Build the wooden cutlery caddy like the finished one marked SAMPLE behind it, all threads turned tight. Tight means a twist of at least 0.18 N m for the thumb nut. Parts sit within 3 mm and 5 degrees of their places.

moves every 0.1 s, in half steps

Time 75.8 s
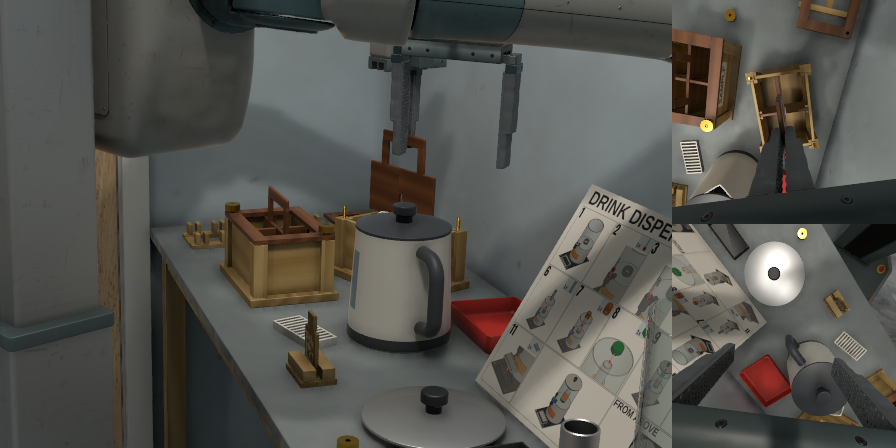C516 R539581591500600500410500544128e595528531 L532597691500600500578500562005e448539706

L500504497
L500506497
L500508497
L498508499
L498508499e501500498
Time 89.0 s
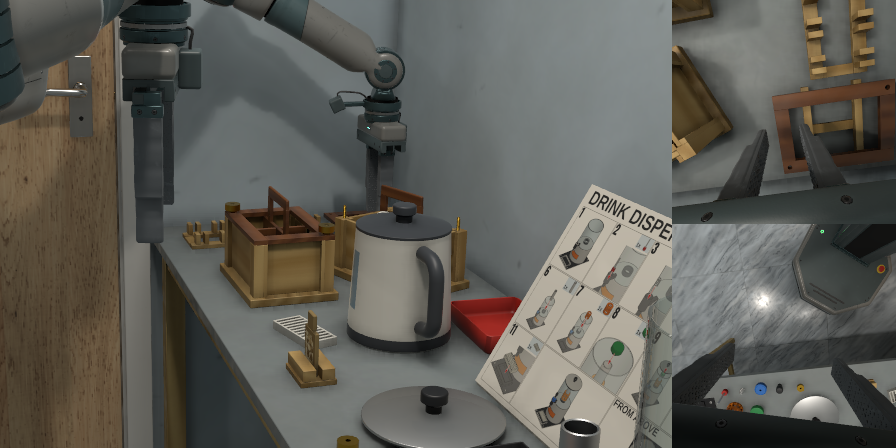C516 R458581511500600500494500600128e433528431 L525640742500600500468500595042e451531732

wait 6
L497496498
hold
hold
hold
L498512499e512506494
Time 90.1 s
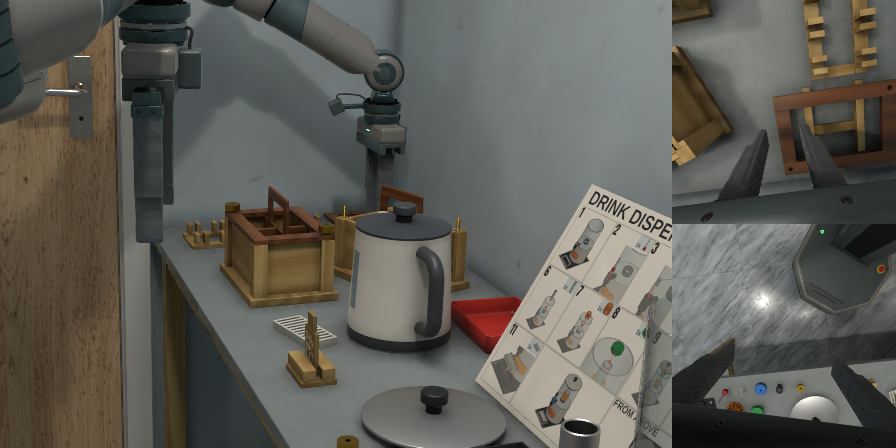C516 R458580511500600500494500600128e433528431 L525641742500600500468500595042e451531731

L498526499e520512490
L498544499
L498552499
L498552499
L499544502
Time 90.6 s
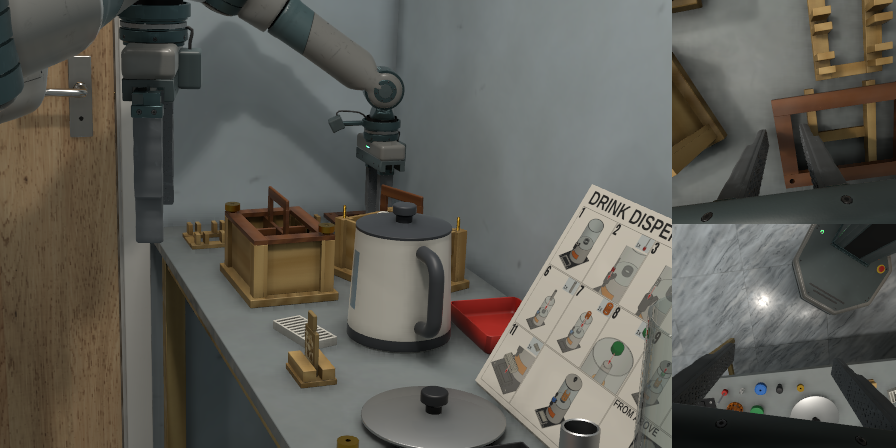C516 R458581511500600500494500600128e433528431 L525650742500600500468500595042e455535729

L497526500
hold
hold
hold
L498498499500500500460
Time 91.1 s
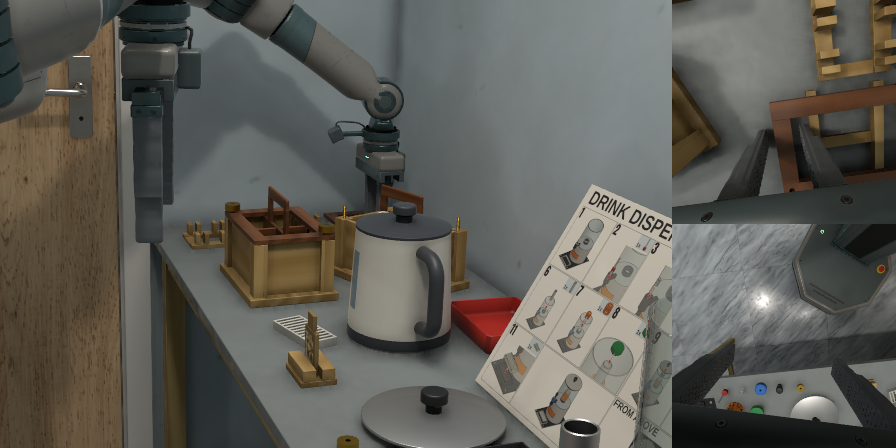C516 R457580511500600500494500600128e433528431 L525653742500600500468500595042e456537728

L498498499500500500460
L498498499500500500460
hold
L498492499
L498474499
L498448499
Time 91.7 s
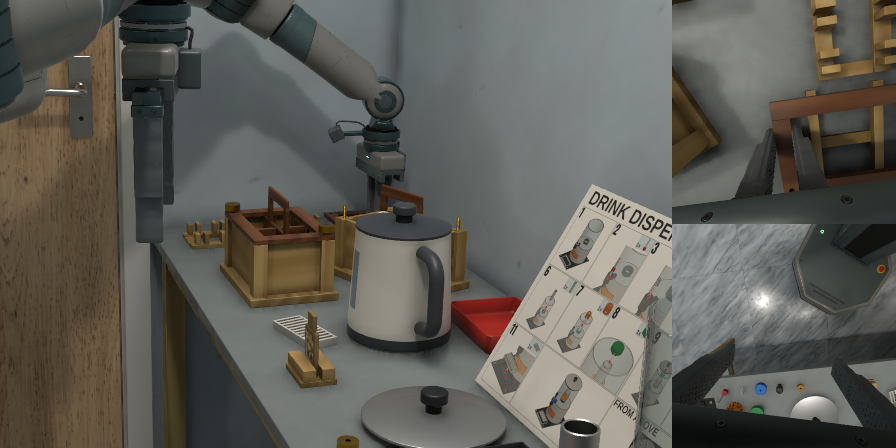C516 R458581511500600500494500600128e433528431 L525653742500600500469500595021e456537728

L498416499
L498396496
L500392490
L502400477500496500500
L506410460499494502500
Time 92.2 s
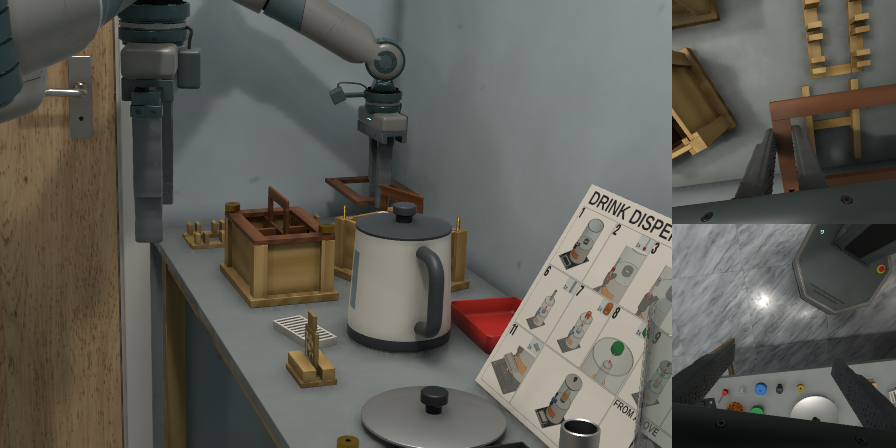C516 R457580511500600500494500600128e433528431 L525634740500600500468500595021e449527733

L510418441499490502500
L517422418500488500500
L519426401500484500500
L523428381500482500500
L526432368499480502500
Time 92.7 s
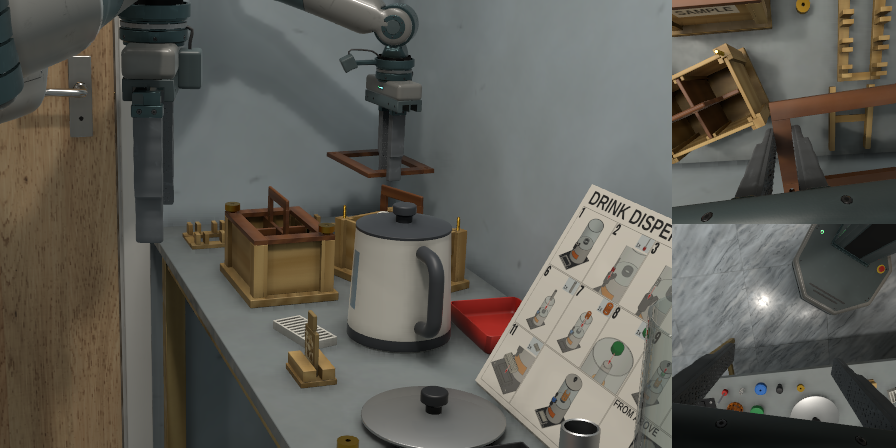C516 R458581511500600500494500600128e433528431 L529618724500600500459500591021e448524733

L529432361500480500500
L528434358500478500500
L528434358500478500500
L529438361497480500500e566518463
L526448371499482502500e569518458
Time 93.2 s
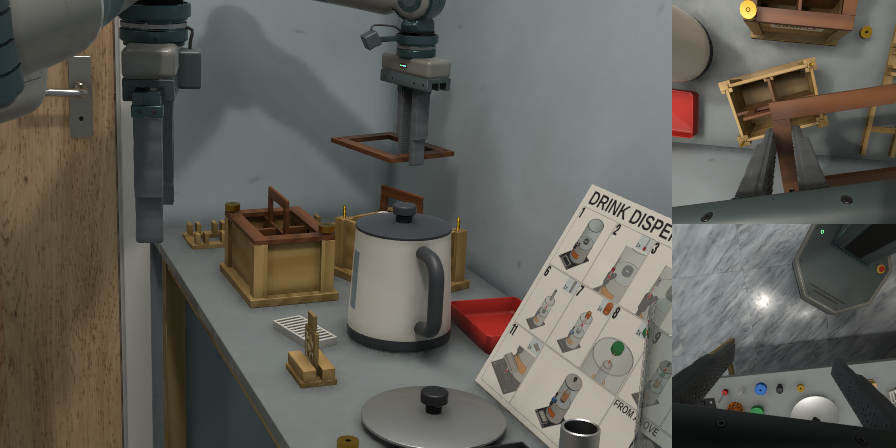C516 R458581511500600500494500600128e433528431 L535605697500600500446499584021e458527728

L523464381500486500500e567514457
L518488402500488500500
L513512423500492500500
L508540451
L504566471
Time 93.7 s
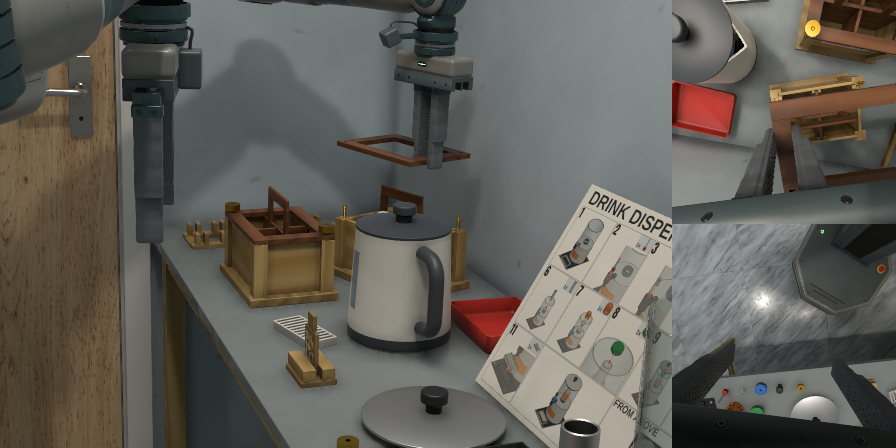C516 R458581511500600500494500600128e433528431 L540603674499600500438499579021e469531721

L502590487
L497602493
L497590498
L496566499
L497536500
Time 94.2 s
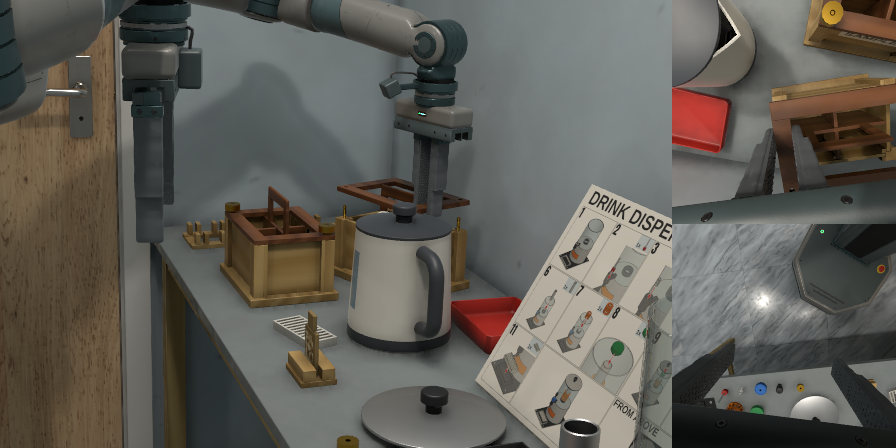C516 R458580511500600500494500600128e433528431 L541622673499600500438500579021e471537718

L497516500
L498504499
hold
hold
hold
L497498500501498498500
